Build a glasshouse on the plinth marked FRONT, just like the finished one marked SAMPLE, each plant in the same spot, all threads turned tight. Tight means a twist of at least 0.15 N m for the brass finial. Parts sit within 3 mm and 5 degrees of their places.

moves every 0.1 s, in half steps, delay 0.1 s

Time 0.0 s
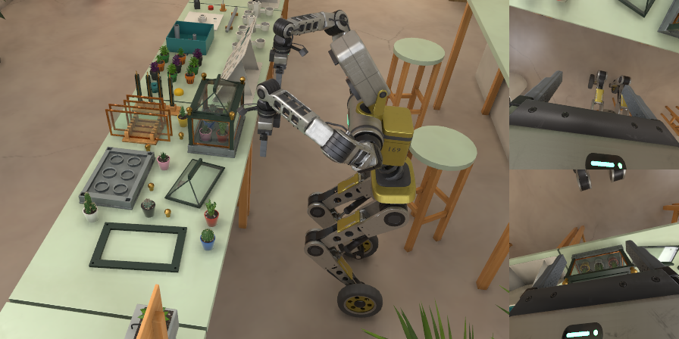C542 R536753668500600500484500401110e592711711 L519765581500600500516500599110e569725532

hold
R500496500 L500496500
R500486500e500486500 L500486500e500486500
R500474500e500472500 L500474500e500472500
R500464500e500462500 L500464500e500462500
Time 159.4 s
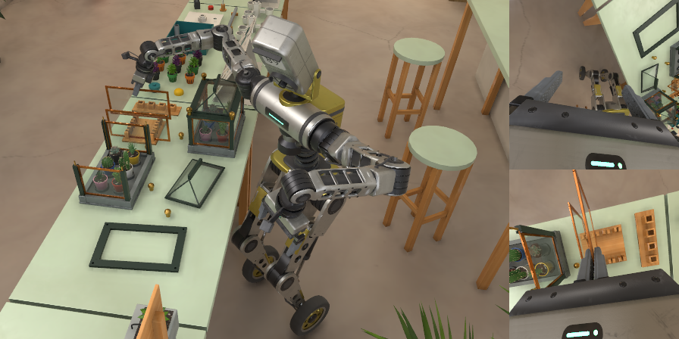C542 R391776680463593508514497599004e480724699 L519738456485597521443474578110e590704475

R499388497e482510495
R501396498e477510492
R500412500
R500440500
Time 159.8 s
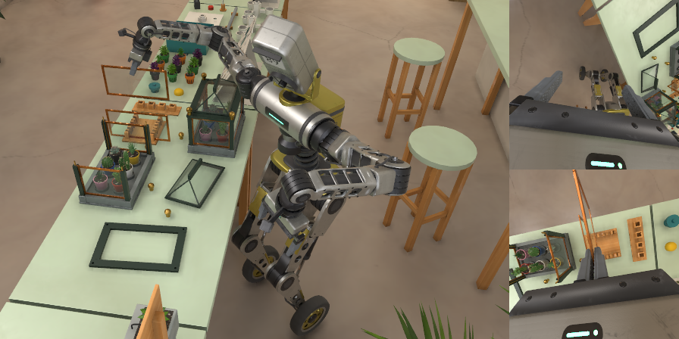C542 R391753680463593508514498599004e477725698 L519738456485597521443474578110e591704475

R498462499
R497482501
hold
hold
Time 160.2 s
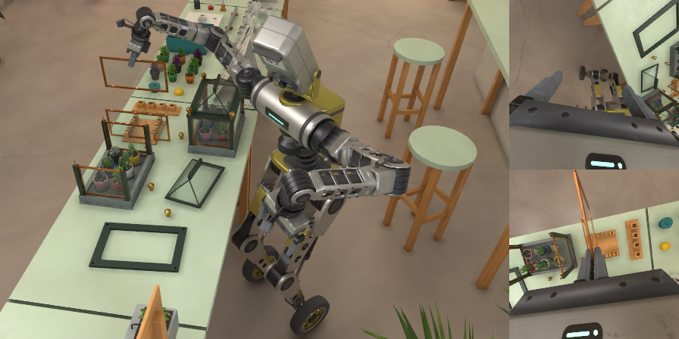C542 R391746680463593508514498599004e473726697 L519738456485597521443474578110e590704475

hold
B500500501
B500500508
B500500520
B500500535
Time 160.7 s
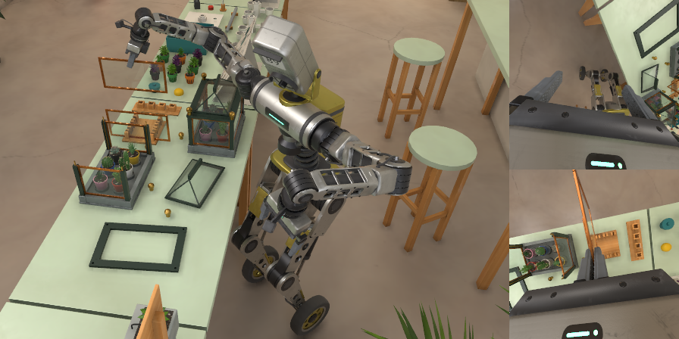C542 R389746678463593507513498599004e472726696 L521738456485597520442474577110e591704475

R500498496 L503500499 B500500548
B501500559
L503500499 B501500566
R501498498 B500500570
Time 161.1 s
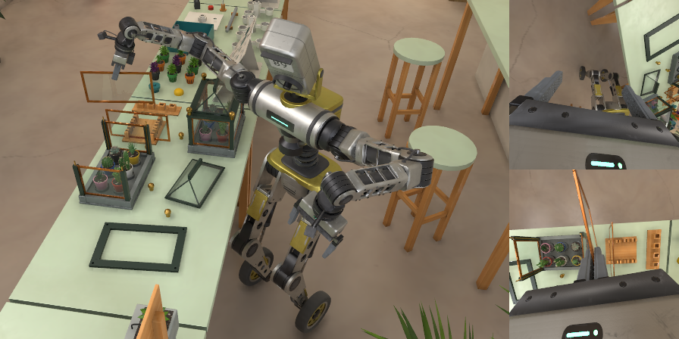C542 R378746651462593501497498600004e459726684 L543738453481597518431474567110e607704482

R501498498 L503500499 B500500572
B500500570
B501500565
B501500557
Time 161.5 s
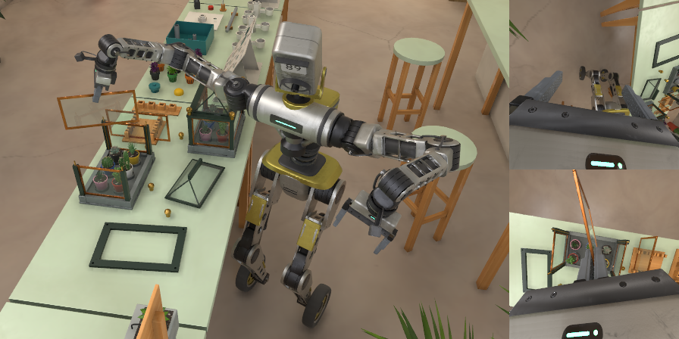C542 R370746613463593493476497597004e441726662 L574738455478597513418474551110e630705497

B500500546
R501498503 B500500533
R500498504 L497500501 B500500519
hold
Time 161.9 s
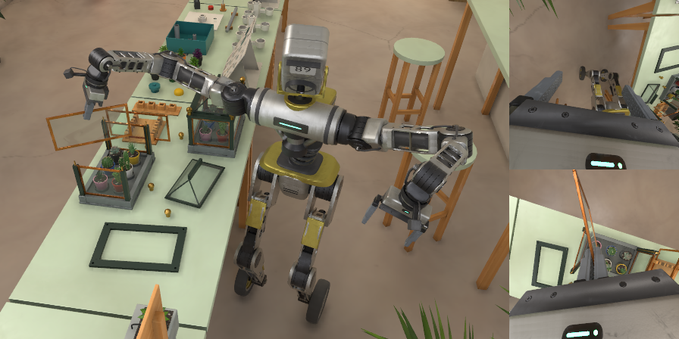C542 R368746590464593488464497593004e432726646 L591738459476597510412474540110e643705510

R500500504
hold
L500500500
R501498498
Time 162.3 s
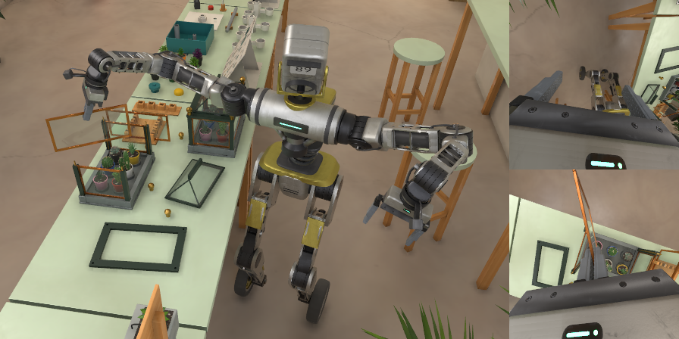C542 R368746590464593488463498593004e432725645 L591738459476597510412474540110e644704510

hold
hold
R506498501500494500500
R514500503500486500500
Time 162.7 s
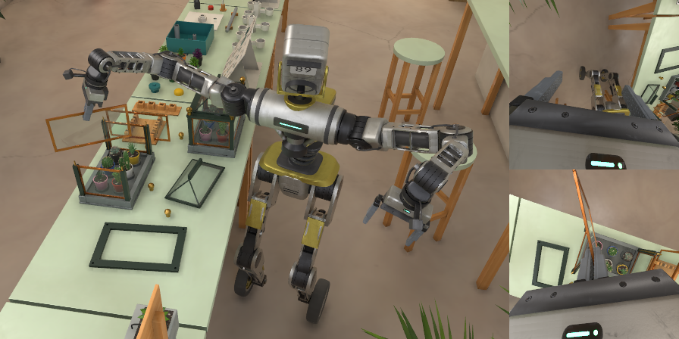C542 R369746590464593488463498593004e431725645 L591738459476597510412474540110e644704510

R527500506500472500500
R538500510498460499500
R549500514498450499500
R559500517498444499500
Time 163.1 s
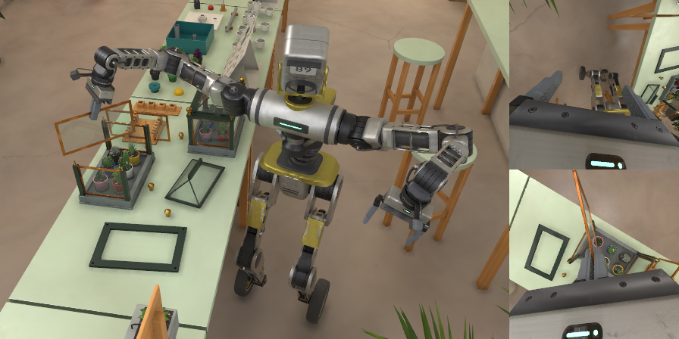C542 R375746591468592479441498581004e436724651 L591738459476597511412474540110e644704510

R566502521500442500500
R570502523501442498500e537514537
R569504528499442497500e538520535
R567508528499444497500e539520533
